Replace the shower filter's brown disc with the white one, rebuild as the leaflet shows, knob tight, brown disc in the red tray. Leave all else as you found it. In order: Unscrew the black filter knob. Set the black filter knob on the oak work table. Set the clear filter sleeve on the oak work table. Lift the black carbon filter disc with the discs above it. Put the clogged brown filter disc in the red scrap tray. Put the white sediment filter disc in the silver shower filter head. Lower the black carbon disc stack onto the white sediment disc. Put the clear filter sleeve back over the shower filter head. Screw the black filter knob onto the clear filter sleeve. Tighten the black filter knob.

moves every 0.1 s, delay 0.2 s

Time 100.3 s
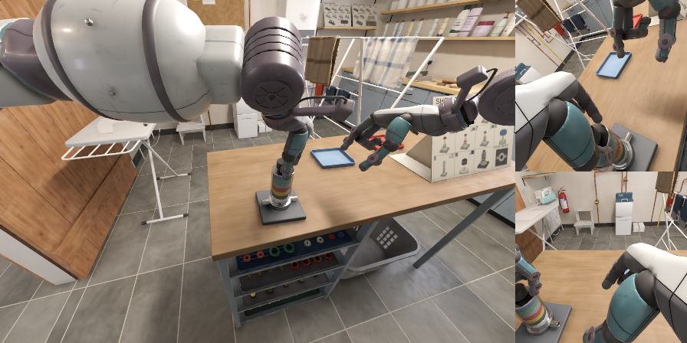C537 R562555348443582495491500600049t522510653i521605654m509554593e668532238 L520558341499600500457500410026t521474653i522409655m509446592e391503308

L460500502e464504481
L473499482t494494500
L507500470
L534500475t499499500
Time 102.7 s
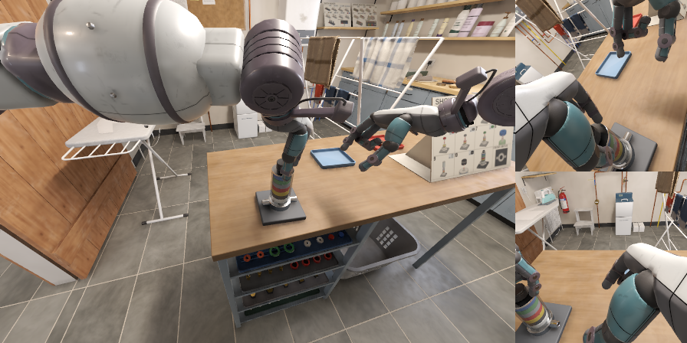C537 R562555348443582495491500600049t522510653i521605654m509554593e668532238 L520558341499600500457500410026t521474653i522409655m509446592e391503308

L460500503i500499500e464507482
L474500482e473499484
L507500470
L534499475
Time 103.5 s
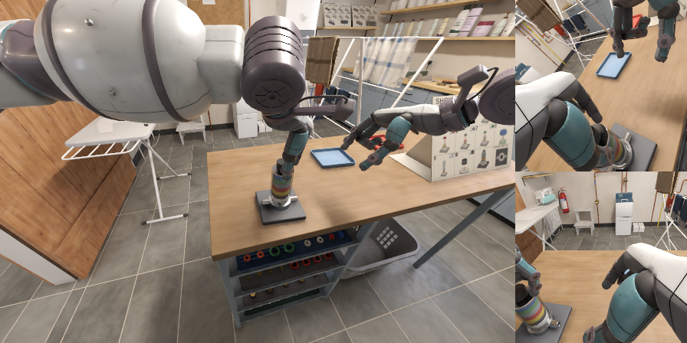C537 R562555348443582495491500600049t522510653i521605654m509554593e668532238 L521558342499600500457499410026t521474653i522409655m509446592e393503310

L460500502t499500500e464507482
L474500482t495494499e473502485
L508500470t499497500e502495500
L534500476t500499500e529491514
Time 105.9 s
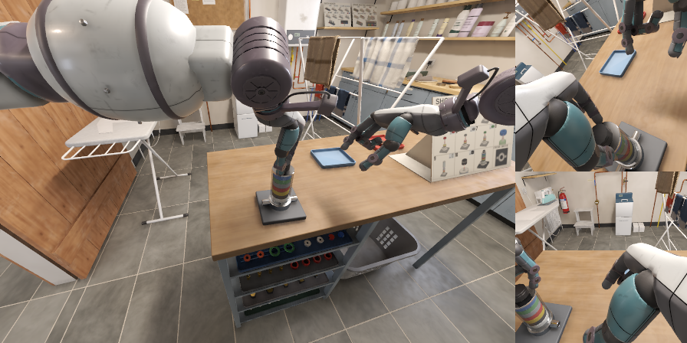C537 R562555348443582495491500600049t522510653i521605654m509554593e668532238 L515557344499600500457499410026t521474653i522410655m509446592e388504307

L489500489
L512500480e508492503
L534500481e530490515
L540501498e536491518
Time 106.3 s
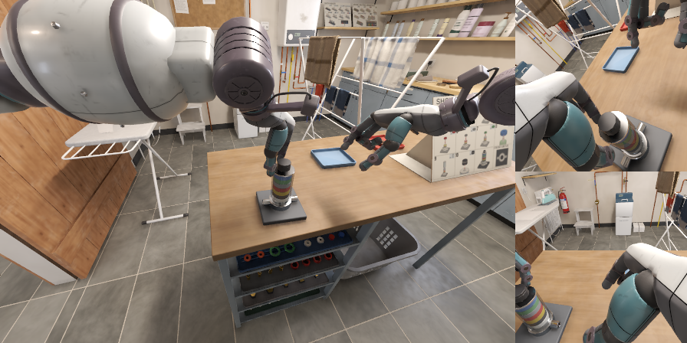C537 R562555348443582495491500600049t522510653i521605654m509554593e669532238 L510557342499600500457500410027t521474653i522408655m509446592e383505304

L527501519i501509499
L493500531
L466501525i500501500
L459500502i500499500e463505481
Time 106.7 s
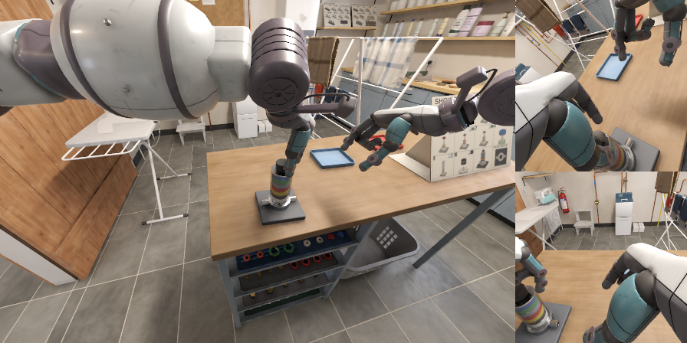C537 R562555348443582495491500600049t522510653i521605654m509554593e667532238 L520558346498600500457499410026t523474653i522411655m509446592e392504309

L473501482t493494499
L507500471
L534500475
L541500497t501500500e535492518
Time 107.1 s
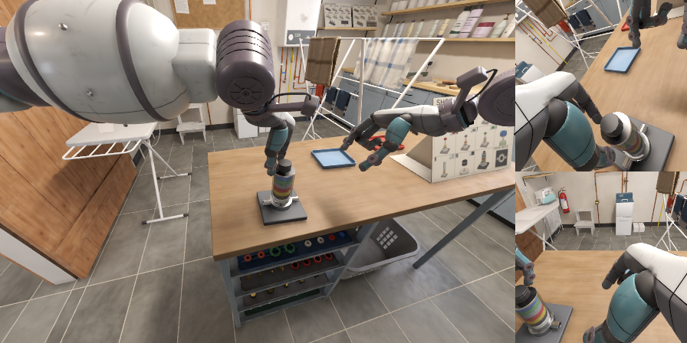C537 R562555348443582495491500600049t522510653i521605654m509554593e669532238 L511558342500600500457500410028t521474653i521407655m509446592e384505305

L527500519t501500500i501509499e526497513
L493500531i500503500e496503499
L466501525i500501500
L460500502
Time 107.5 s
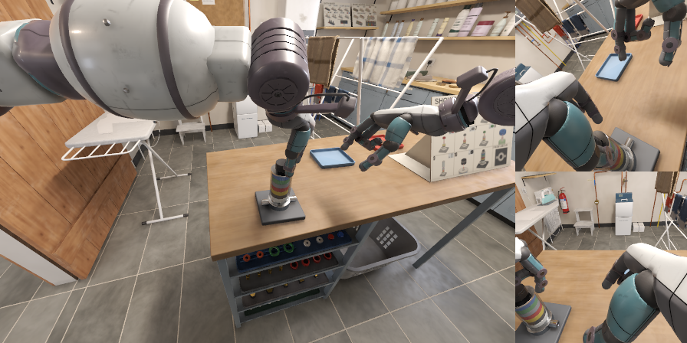C537 R562555348443582495491500600049t522510653i521605654m509554593e668532238 L521558344499600500457499410026t521474653i522410654m509446592e393503309

L473499482t493494499
L507500471
L534500476t500499500i500499500e528491514
L541500497e537490518
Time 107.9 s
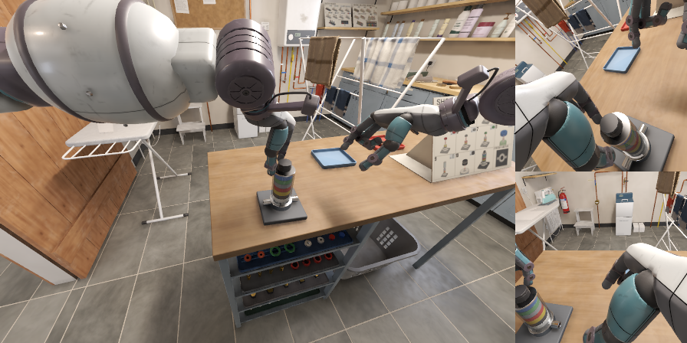C537 R562555348443582495491500600049t522510653i521605654m509554593e669532238 L510558343500600500457500410026t521474653i522410655m509446592e384505304

L526500519i501509499e525495512
L493500530i500503500
L466500525i500501500
L460500502
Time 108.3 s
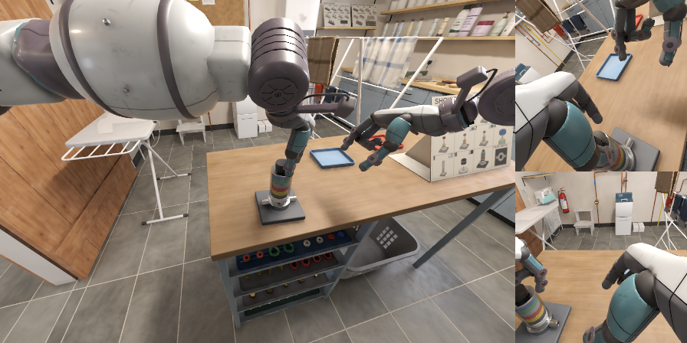C537 R562555348443582495491500600049t522510653i521605654m509554593e667532238 L521558344498600500457499410026t521474653i522410654m509446592e393503309

L473501482t493494499
L507501471e501493499
L534500476t499499500e528488513
L541499497e536491518
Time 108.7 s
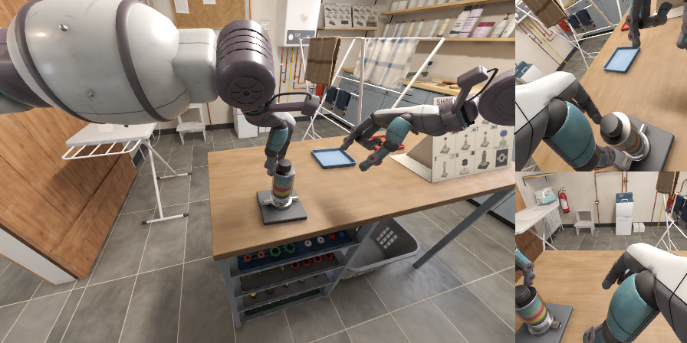C537 R562555348443582495491500600049t522510653i521605654m509554593e669532238 L510558343500600500457500410026t521475653i522410655m509446592e384506304

L527500519t501500500i501508499e525501514
L492500531i500502500e496507500
L465501525e472507487
L460500502
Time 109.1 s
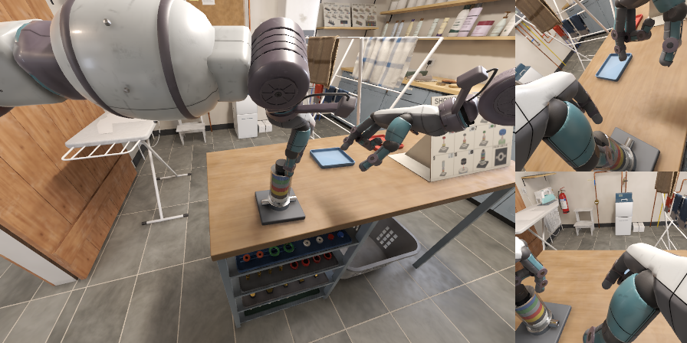C537 R562555348443582495491500600049t522510653i521605654m509554593e667532238 L520558346498600500457499410026t523475653i522410654m509446592e392504309

L474499481t493495499
L507499470t497496500
L534500475t499499500e526490513
L541501497
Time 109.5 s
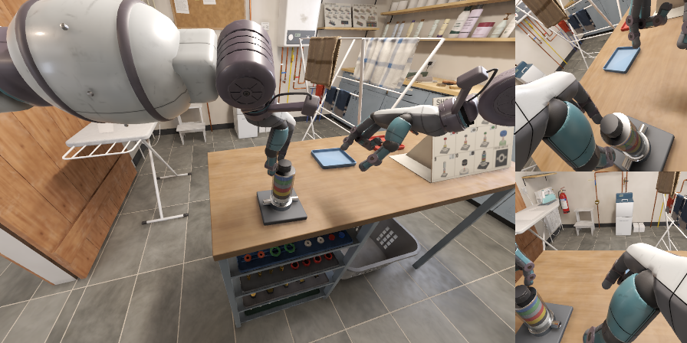C537 R562555348443582495491500600049t522510653i521605654m509554593e669532238 L510558343500600500457500410027t521475653i522410655m509446592e384505304

L526500519i501509499
L492500530i500502500
L465500525t501500500e471508487
L460500502t499500500i500499500
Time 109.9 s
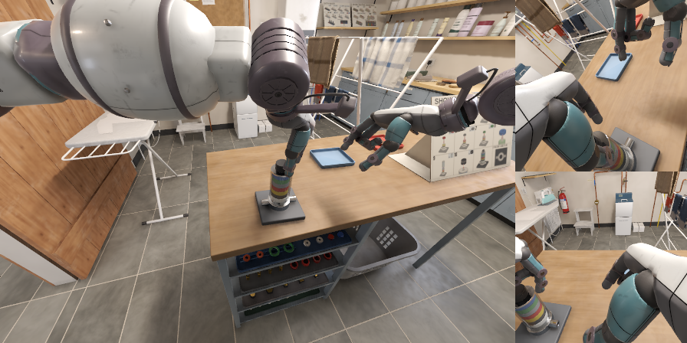C537 R562555348443582495491500600049t522510653i521605654m509554593e667532238 L521558344498600500457499410026t521474653i522410655m509446592e393503310

L473500482t494494499
L508501470
L534500476e527490513
L541500497e535492518
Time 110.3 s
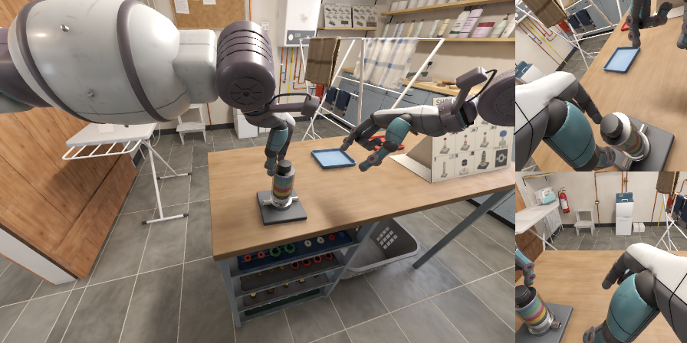C537 R562555348443582495491500600049t522510653i521605654m509554593e669532238 L510558343500600500457500410027t521475653i522410655m509446592e384505304

L526499519i501508499e524496512
L492500530
L465500525t501500500i500501500
L460500502t499500500
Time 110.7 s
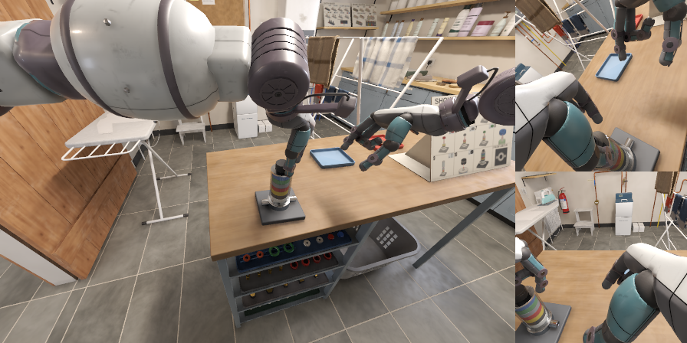C537 R562555348443582495491500600049t522510653i521605654m509554593e668532238 L520558346498600500457499410026t522475653i522410654m509446592e392503309

L473500482t494494500e473500484
L507500470e503492499
L534500475t499499500e527489513
L541500497
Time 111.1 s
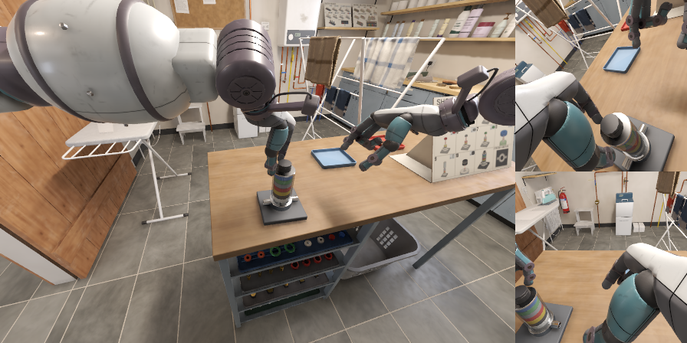C537 R562555348443582495491500600049t522510653i521605654m509554593e669532238 L510558343500600500457500410026t521474653i522410654m509446592e384505304

L526501519t500501500i501509500
L492500531i500502500
L466501525e472510488
L460499502e464504481
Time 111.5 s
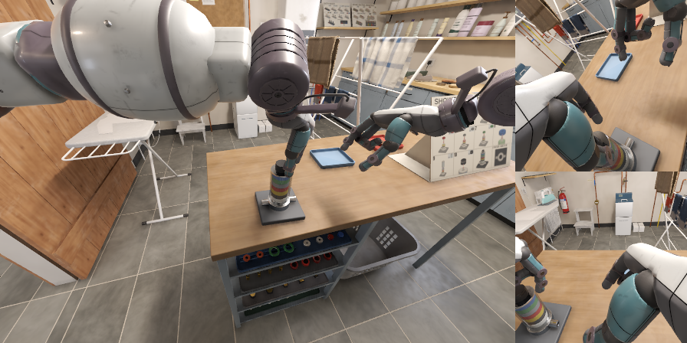C537 R562555348443582495491500600049t522510653i521605654m509554593e667532238 L521558344498600500457499410026t521474653i522410655m509446592e393503310

L473500481t491495499i500499500e472500484
L506500470e502494499
L533500476t500498500e527490513
L541500497t501500500
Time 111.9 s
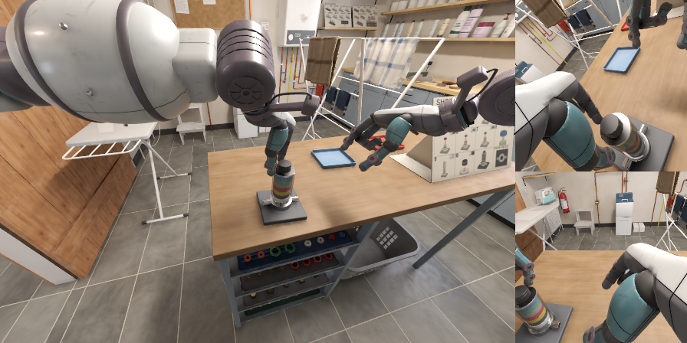C537 R562555348443582495491500600049t522510653i521605654m509554593e669532238 L511558342500600500457500409029t520475653i521406655m509446592e384504304

L527500519t501500500i501510499
L493500530i500503500
L467501526i500501500e473508488
L468501508
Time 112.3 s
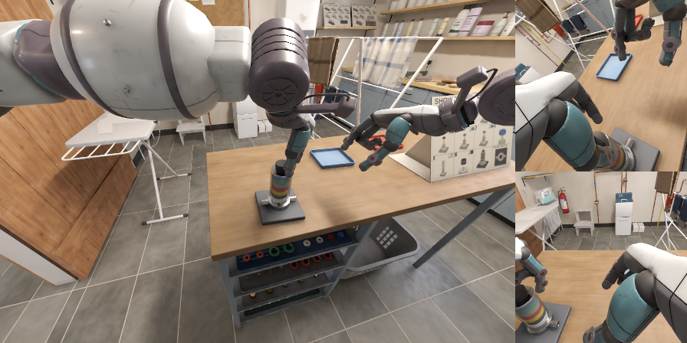C537 R562555348443582495491500600049t522510653i521605654m509554593e667532238 L521558344498600500457499410026t521474653i522410655m509446592e393503310

L484500492t491496499
L505501486t495494499
L513501490t499498500
L511501495t501500500
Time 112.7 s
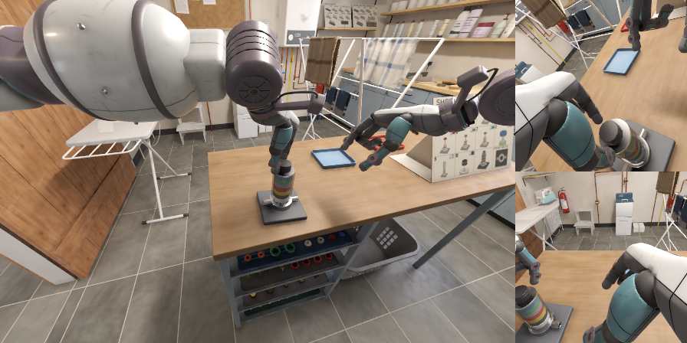C537 R562555348443582495491500600049t522510653i521605654m509554593e669532238 L513558346500600500457500410027t521475653i522410655m509446592e387505306

L503500498
hold
hold
hold
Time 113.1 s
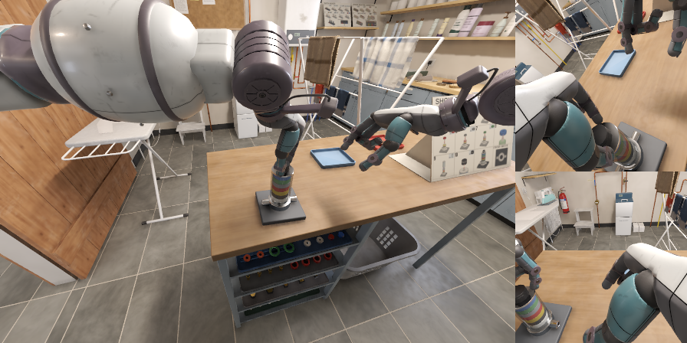C537 R562555348443582495491500600049t522510653i521605654m509554593e668532238 L515558344499600500457500410026t521474653i522410655m509446592e388504307

Lt500497500i500504500
L500500501t501495500i501505500
Li501505500
Lt500496500i500505500
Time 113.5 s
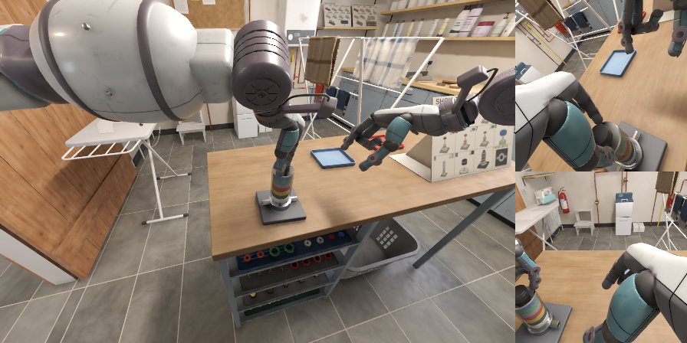C537 R562555348443582495491500600049t522510653i521605654m509554593e668532238 L515558344499600500457499410024t521473653i522412655m509446592e388504307

Lt500497500i500505500
Lt500501500i501505500
Lt500501500i500501500
Lt500491498i501509498m500500499
Lt501481496i502518495m500500496
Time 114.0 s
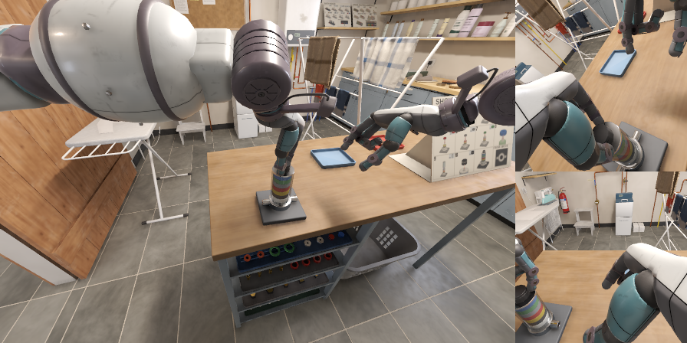C537 R562555348443582495491500600049t522510653i521605654m509554593e668532238 L515558344499600500457500410019t521471653i523417655m509446592e388504307

Lt502475494i504525492
Lm500500496
L499500500500501500500t502476493i504525492m500500496
L499500500500508500500t502476493m500500496
L500500500500515500500m500500496
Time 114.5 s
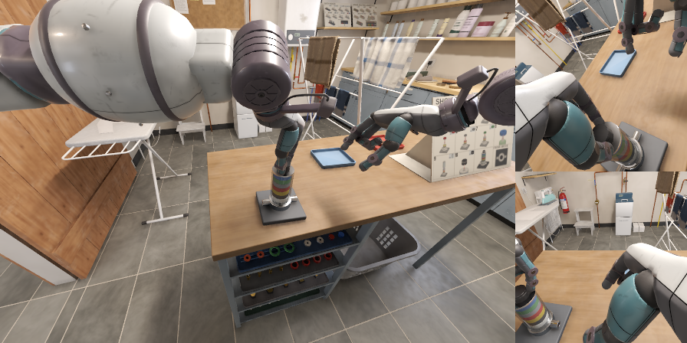C537 R562555348443582495491500600049t522510653i521605654m509554593e668532238 L515558344499600500457500410015t522468653i523419655m509446588e388504307

L500500500500519500500e489509496
L500500500499521500500t499476493m500500496
L501501499499521500500
L501500500500498500500
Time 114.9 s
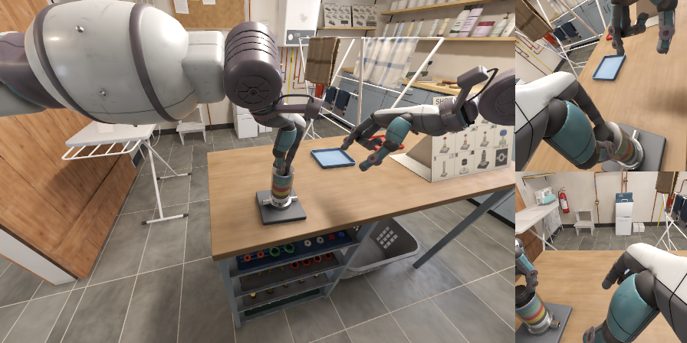C537 R562555348443582495491500600049t522510653i521605654m509554593e668532238 L515558344499600501443500418015t525467653i523419655m509446583e385507306

Lt493477493m500499498
hold
L500500500
hold
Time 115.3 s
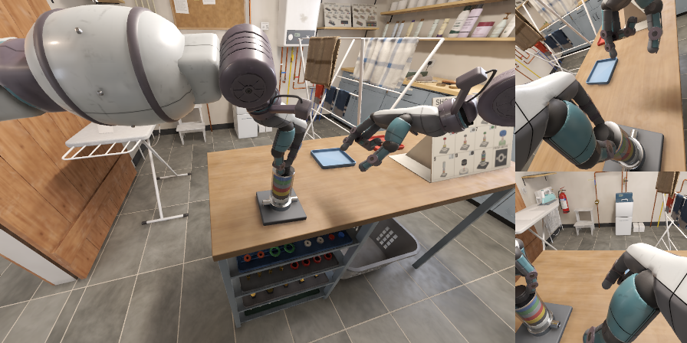C537 R562555348443582495491500600049t522510653i521605654m509554593e668532238 L515558344499600501439500421015t525467653i523419655m509445580e384508306

Lt497480494i504521493
L500499500t498492498i501509498
Lt500501500i500499500
L500498500
hold
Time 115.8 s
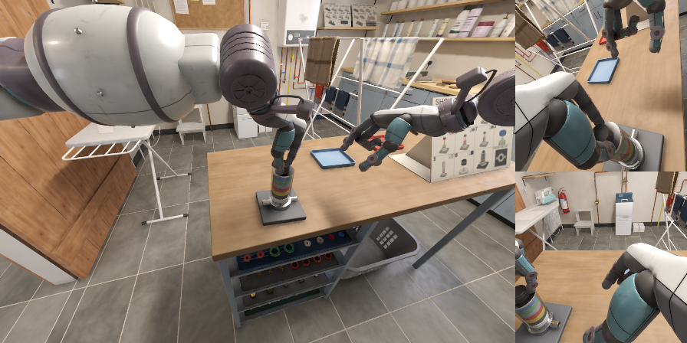C537 R562555348443582495491500600049t522510653i521605654m509554593e668532238 L515558344499600501439500421016t524468653i523418655m509445579e384508306

L500494500t499500500i500500499
L500490500t500502500i500499500
L497480500t499506500i499494500m500501503e497487495
L492473500t498509500i499489500m500501507
